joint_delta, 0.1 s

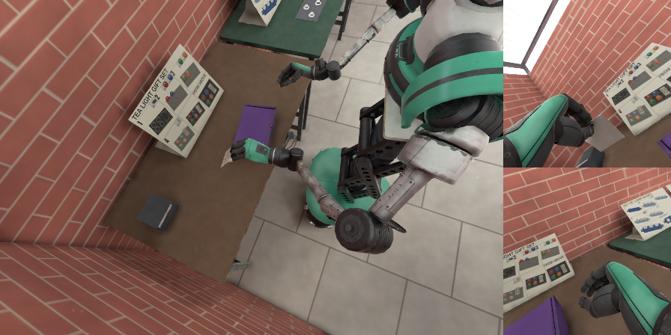R joints -2 48 -50 109 -54 -52 167, 435 -179 958, 72 50 -48, 62 -77 13, 6, tips 15 36 124, 21 58 126, 4 58 125, -12 58 122, -27 60 109. L joints 35 54 -79 102 -60 -59 114, 530 213 1022, 81 9 -57, -58 11 -81, 0, tips 15 -43 124, 21 -54 125, 4 -54 124, -12 -51 121, -27 -53 110. Torso joints 445. Base. Camera 280 541 1784, 21 -33 -92, -96 -23 -14

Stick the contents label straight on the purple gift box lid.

R513495496495513513479501t500500500i500500500m500501500r500500500l500500500 L500492502506508496485500t500492497i499506498m500504498r500500500l500500500 B500500500
